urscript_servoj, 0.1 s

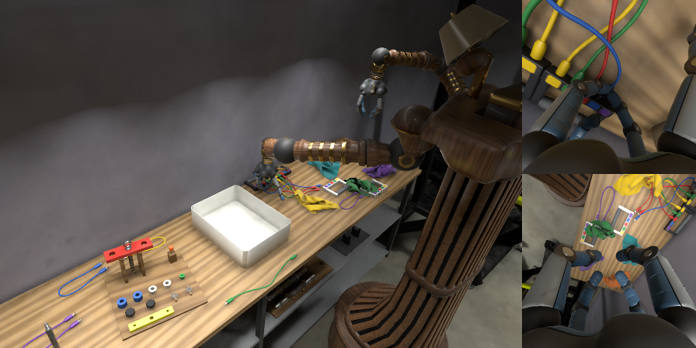R joints 45 105 -72 120 111 -97 90, 536 -125 486, 0 0 -100, 98 -20 0, 44, tips 0 -32 178, 31 0 179, 0 31 178, -32 0 179. L joints 38 80 -113 70 86 -64 40, 795 308 24, 4 1 -100, -100 -8 -4, 163, tips 0 148 155, 12 2 176, 0 -34 132, -8 0 174. Torso joints 400. Base. Camera -480 1331 1170, 66 -52 -54, -59 -81 5
servoj([0.7867, 1.8329, -1.2632, 2.0964, 1.9455, -1.6950, 1.5791]) # right
rq_move(198) # right
set_thumb([0.000, -0.032, 0.178]) # right
set_index([0.031, 0.000, 0.179]) # right
set_middle([0.000, 0.031, 0.178]) # right
set_ring([-0.032, 0.000, 0.179]) # right
servoj([0.6693, 1.3941, -1.9656, 1.2248, 1.4959, -1.1127, 0.6915]) # left
rq_move(43) # left
set_thumb([0.000, 0.148, 0.155]) # left
set_index([0.012, 0.002, 0.176]) # left
set_middle([0.000, -0.034, 0.132]) # left
set_ring([-0.008, 0.000, 0.174]) # left
set_torso([0.400])
set_base([0.000, 0.000, 0.0000])

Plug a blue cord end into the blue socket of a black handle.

servoj([0.6681, 1.3932, -1.9653, 1.2216, 1.4959, -1.1125, 0.6898]) # left
set_thumb([0.000, 0.148, 0.154]) # left
set_index([0.015, 0.001, 0.175]) # left
set_ring([-0.011, 0.000, 0.174]) # left
set_base([0.000, 0.000, 0.0002])
